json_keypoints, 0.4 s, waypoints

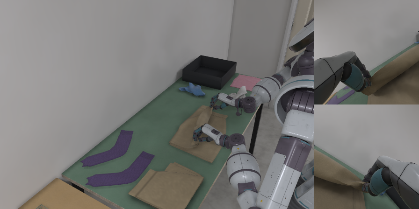R 598 -270 893, 68 -8 -73, 73 -6 68, 0, tips 22 44 154, 30 64 155, 8 64 155. L 530 124 913, 68 -7 -73, -73 6 -69, 0, tips 23 -44 154, 30 -62 155, 5 -56 152. Base. Camera 44 1294 1905, 46 -72 -52, -85 -53 -2
{"right": {"points": [516.5, -261.0, 980.5, 590.8, -269.5, 886.1, 605.3, -270.8, 899.8], "thumb": [21.7, 43.9, 153.8], "index": [29.7, 63.7, 155.2], "middle": [7.5, 63.8, 154.9]}, "left": {"points": [448.2, 132.3, 1000.3, 522.7, 124.7, 906.0, 537.2, 123.5, 919.7], "thumb": [22.7, -44.1, 153.7], "index": [30.3, -62.4, 154.9], "middle": [4.6, -56.1, 152.0]}, "base": [0.0, 0.0, 0.000]}

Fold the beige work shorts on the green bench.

{"right": {"points": [490.2, -258.9, 950.8, 577.3, -268.8, 868.3, 589.7, -269.8, 884.0], "thumb": [25.9, 82.9, 136.3], "index": [28.3, 36.7, 142.3], "middle": [7.0, 51.8, 148.0]}, "left": {"points": [412.6, 134.3, 961.1, 499.9, 126.6, 878.6, 512.3, 125.6, 894.3], "thumb": [25.7, -81.9, 137.4], "index": [28.2, -37.6, 142.5], "middle": [6.5, -49.9, 148.4]}, "base": [-0.1, 0.1, 0.000]}
